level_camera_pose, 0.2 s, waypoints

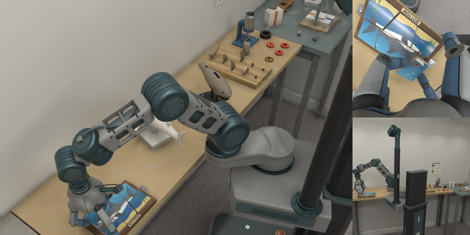R -246 1002 674, 8 99 11, -70 14 -70, 36, tips 0 -22 156, 97 0 156, 0 34 157, -98 0 155. Base. Camera 1058, 0 67 74, 100 1 0
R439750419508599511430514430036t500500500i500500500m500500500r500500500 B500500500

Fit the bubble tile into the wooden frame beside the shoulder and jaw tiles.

R439752418508599511431513429021t500508496m500486495
